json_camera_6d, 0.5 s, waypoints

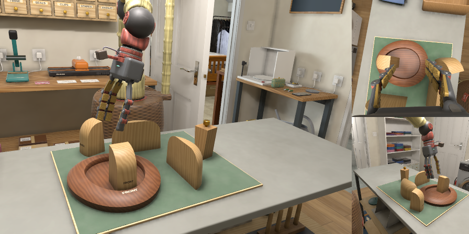R -179 9 804, -29 95 11, -61 -27 74, 91. Base. Camera 453, 6 -95 -32
{"arm": {"position": [-0.179, 0.009, 0.804], "rotation": [-0.736, -0.150, -0.660, -0.611, -0.272, 0.744], "gripper": 0.091}, "base": [0.000, 0.000, 0.000]}

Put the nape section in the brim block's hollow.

{"arm": {"position": [-0.260, -0.030, 0.953], "rotation": [-0.596, -0.108, -0.795, -0.759, -0.246, 0.603], "gripper": 0.072}, "base": [0.000, 0.000, 0.000]}
